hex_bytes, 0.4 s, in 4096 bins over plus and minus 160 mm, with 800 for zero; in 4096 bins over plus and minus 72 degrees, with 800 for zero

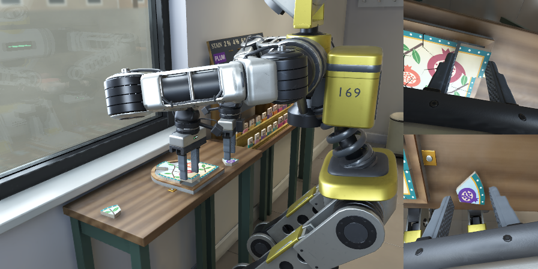R 78 449 1144, 0 100 0, 31 0 95, 52. L -46 439 977, 0 100 0, -55 0 -84, 44. Base. Camera 488, -1 32 95, 100 3 0

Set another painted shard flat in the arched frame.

7F97FB85D7F37FA7F28817D67C386280E804800A56800800800
